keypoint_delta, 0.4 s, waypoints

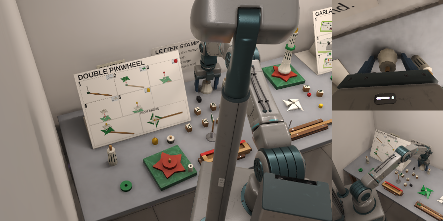R 174 1101 1288, 0 100 0, 98 0 19, 78. Camera 1116, -1 70 72, 100 1 0

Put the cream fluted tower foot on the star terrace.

R500500500533501507467501494
